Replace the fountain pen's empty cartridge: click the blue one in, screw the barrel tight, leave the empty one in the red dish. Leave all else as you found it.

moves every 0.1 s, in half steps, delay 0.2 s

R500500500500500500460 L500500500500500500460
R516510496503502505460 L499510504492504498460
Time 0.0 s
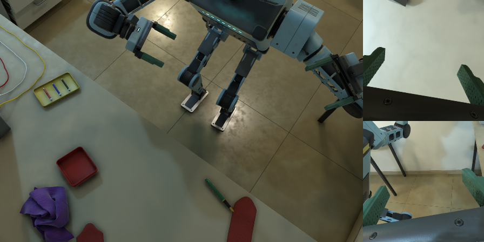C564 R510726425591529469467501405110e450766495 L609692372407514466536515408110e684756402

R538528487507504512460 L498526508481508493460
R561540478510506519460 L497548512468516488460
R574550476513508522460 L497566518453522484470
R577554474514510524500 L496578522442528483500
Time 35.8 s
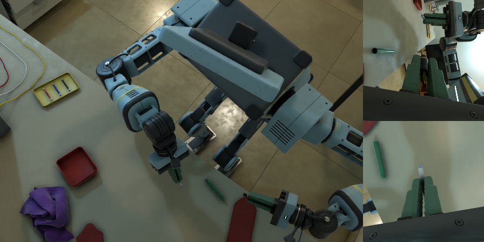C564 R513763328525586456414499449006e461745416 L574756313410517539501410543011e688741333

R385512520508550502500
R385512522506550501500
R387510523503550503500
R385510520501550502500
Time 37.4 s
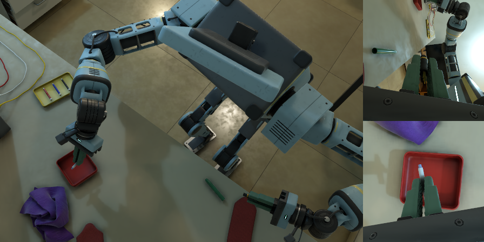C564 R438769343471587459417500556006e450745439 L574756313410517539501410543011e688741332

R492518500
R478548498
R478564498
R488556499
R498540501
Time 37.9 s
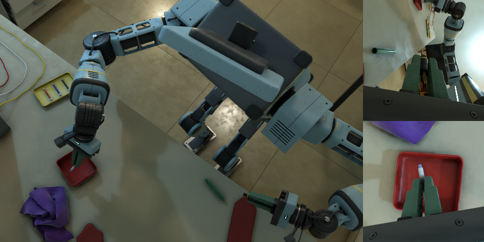C564 R435778342472587459417500556006e450749440 L573756313410517539501410543011e688741332

R501528502
R500516500
hold
hold
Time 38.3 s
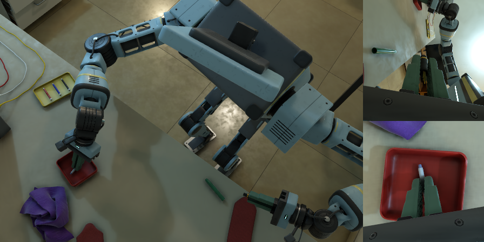C564 R434782342471586458417500556006e450752441 L574756313410517539501410543011e688741332

R500510500
R500506500502500499510
R500504500
hold
hold
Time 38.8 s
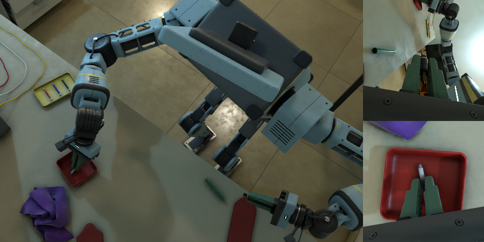C564 R434782342471586459417500556016e450751441 L574756313410517539501410543011e688741332

R502498500
R500464500
R497426505500496498519
R488426532504482499500
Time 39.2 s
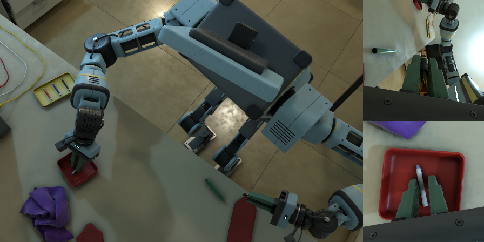C564 R434780342472587459417500556016e450750441 L573756313410517539501410543011e688741332

R475454564508470500500
R466476586509462498500
R461486597509456498500
R460496601509456498500
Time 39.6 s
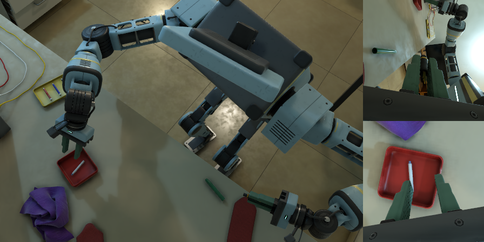C564 R430768355480589458408498539035e447745451 L574756313410517539501410543011e688741332

R462500602507456498500
R462502602505456497500
R460502601503456497500
R460504601503456497500
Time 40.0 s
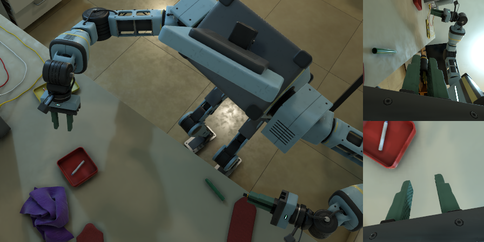C564 R421768377496591459400498506035e446744469 L574756313410517539501410543011e688741333

R459506603500454498500
R461506604499454498500
R462506602497456497500
R460506599497456497500
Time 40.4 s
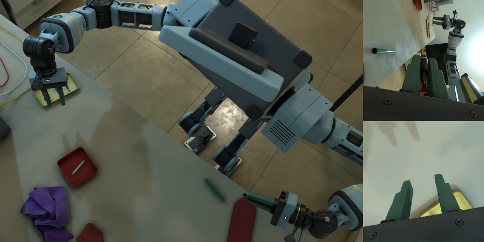C564 R412769400512591460404500472035e448744482 L574756313410517539501410543011e688741333

R464506594495458497500
R470504577494466499500
R480502555496476499500
R489500528500486500500
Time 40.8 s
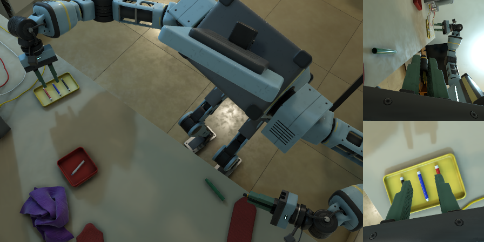C564 R404770420525589462417500445035e449743487 L574756313410517539501410543011e688741332

hold
hold
R500500500500500500500
hold
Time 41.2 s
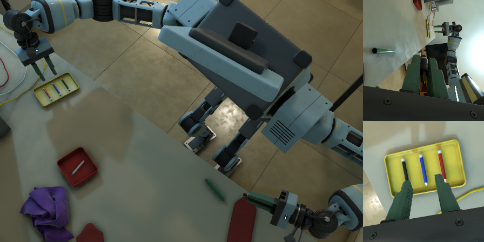C564 R403770424528589463420500440035e449743486 L574756313410517539501410543011e688741332

R500502500502502500500
R502502499509514498500
R503502497516530494500
R504502493525548492500e500486502
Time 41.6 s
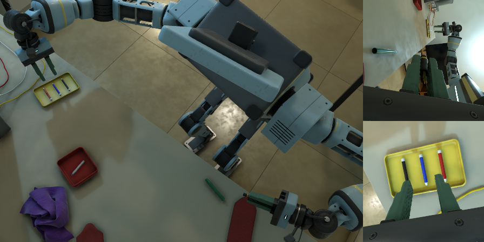C564 R403770424527590465418502443035e449743486 L574756313410517539501410543011e688741332

R506502491531560491500e499490498
R508502494533568494500e499494498
R508504492532572496500
R506502491532572498500
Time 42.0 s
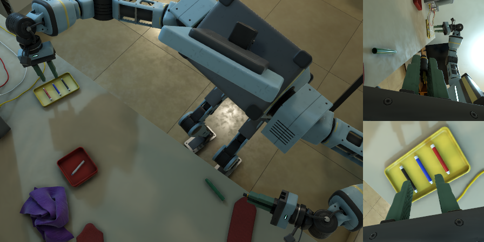C564 R404771422519595475402516485035e448741486 L574756313410517539501410543011e688741332

R506502491529574499500
R506502493528576503500
R506502493525576506500
R506500491522576510500
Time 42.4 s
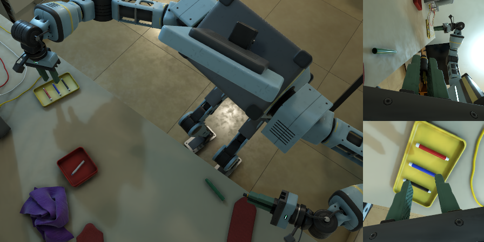C564 R406771421509599489411513543035e448740484 L574756313410517539501410543011e688741332

R506500491522576512500
R506502493519576513500
R506502493517576515500e496482484
R506500491514576518500e496474484
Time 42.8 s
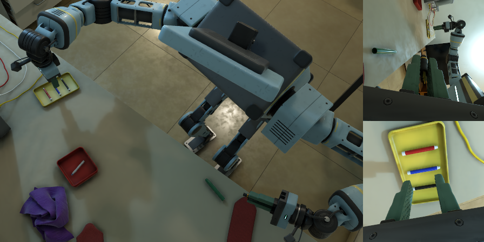C564 R407771419498600503449496586035e447740480 L574756313410517539501410543011e688741332

R506498491513576522500e496474483
R506500491512576526500e497470481
R506500491510574527500e497468479
R506500491507574531500e500466484
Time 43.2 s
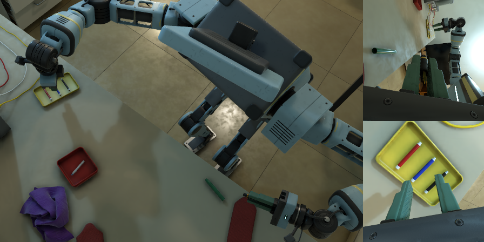C564 R408771417487598517506483598035e446733476 L574756313410517539501410543011e688741332

R506500491504572532500e500464477
R506498491502568533500e500464475
R504498491502564533500e501468473
R503500495501550527500e500478477
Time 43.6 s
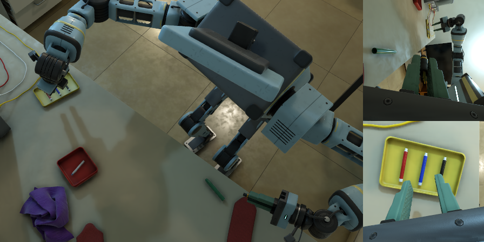C564 R410771415477593530560489579035e446726472 L574756313410517539501410543011e688740332

R503498497499534520500e502482484
R502498499499520510500
hold
R500504500500500500500
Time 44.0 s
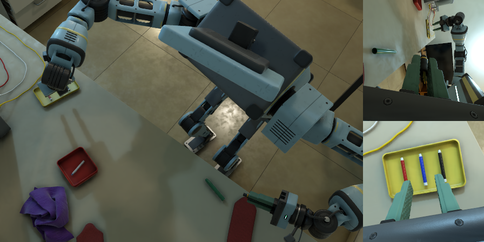C564 R410771414473589537581500559035e446722468 L574756313410517539502410543011e688740332

hold
R498504501500500500483
R491526512
R482548522
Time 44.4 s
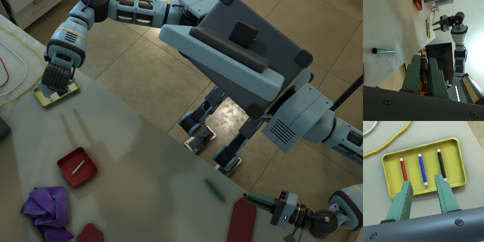C564 R410771414473589537581500559029e446722468 L574756313410517539501410543011e688740332

R481550524
R487540517
R493526511
R496516507
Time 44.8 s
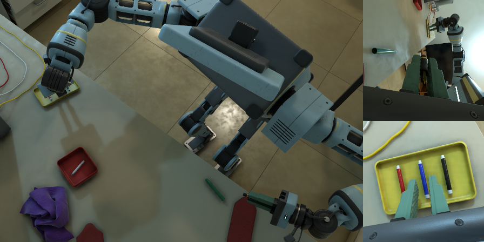C564 R407781419473589537581500559018e446726471 L573756313410517539501410543011e688740332

R497508503
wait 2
R500504502
R500502500500500500483
hold
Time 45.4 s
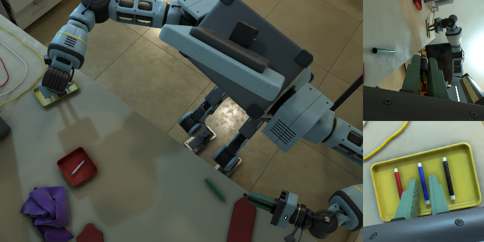C564 R406783419473589537581500559018e446727471 L574756313410517539501410543011e688740332

hold
hold
R502498500
R502474500500498498500
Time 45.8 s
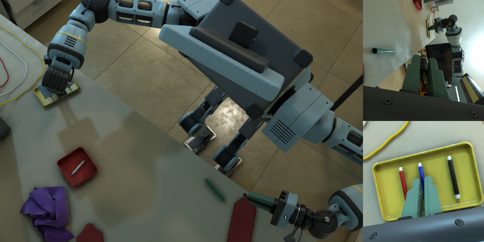C564 R406783419472589537581501559005e446727471 L574756313410517539501410543011e688740332

R505450497501494496500e501474502
R520452485501484488500
R543466470501470480500
R565474455501456473500
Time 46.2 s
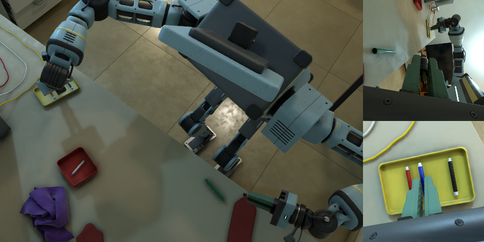C564 R408775418474590536577497564005e446723471 L574756313410517539501410543011e688741333

R580480444500446467500
R588482440499442465500
R590486440496442466500e501490473
R590488440495440470500e501490471
